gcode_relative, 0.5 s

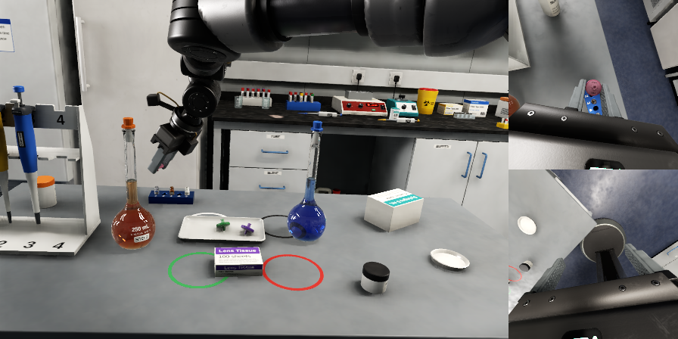R 314 45 225, 0 0 -100, 0 -100 0, 110. L 273 911 91, -6 56 -83, 99 12 1, 27. Camera -331 315 368, 83 47 -32, 51 -86 6

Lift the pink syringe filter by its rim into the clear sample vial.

T1 G91 G1 X0.0 Y-0.1 Z0.0
T2 G91 G1 X0.8 Y0.5 Z-15.8 A0.4 B0.1 C-0.1 S24.4
